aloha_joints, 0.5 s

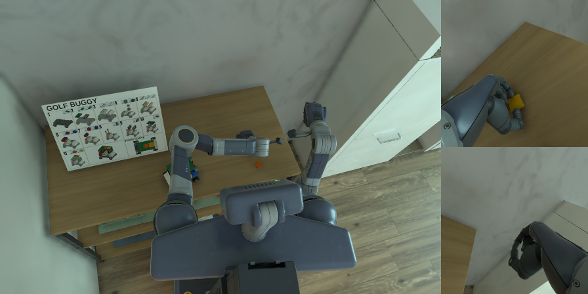R joints 27 48 -11 121 13 -100 3, 521 -298 241, 49 -10 -87, 86 -9 50, 0, tips 17 40 106, 19 51 107, 7 44 67, -10 42 60, -22 40 55. L joints -8 88 -103 75 54 -82 102, 508 -99 1, 0 0 -100, -98 -19 0, 16, tips 17 -24 107, 17 -66 108, 6 -43 70, -10 -40 62, -21 -39 57. Torso joints 427. Base. Camera -162 173 1268, 46 -11 -88, -6 -99 9
[-0.143, 1.530, -1.803, 1.317, 0.937, -1.433, 1.776, 0.16, 0.017, -0.024, 0.107, 0.017, -0.066, 0.108, 0.006, -0.043, 0.070, -0.010, -0.040, 0.062, -0.021, -0.039, 0.057, 0.464, 0.830, -0.186, 2.118, 0.235, -1.743, 0.047, 0.00, 0.017, 0.040, 0.106, 0.019, 0.051, 0.107, 0.007, 0.044, 0.067, -0.010, 0.042, 0.060, -0.022, 0.040, 0.055, 0.427, 0.000, 0.000, 0.000]

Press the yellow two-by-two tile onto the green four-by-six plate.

[0.069, 1.696, -1.707, 1.600, 1.039, -1.442, 1.628, 0.01, 0.017, -0.026, 0.106, 0.018, -0.061, 0.106, 0.006, -0.043, 0.065, -0.010, -0.041, 0.059, -0.021, -0.041, 0.053, 0.464, 0.823, -0.188, 2.121, 0.233, -1.739, 0.046, 0.00, 0.018, 0.041, 0.105, 0.020, 0.049, 0.106, 0.007, 0.044, 0.067, -0.010, 0.042, 0.060, -0.021, 0.040, 0.054, 0.429, 0.000, 0.000, 0.000]
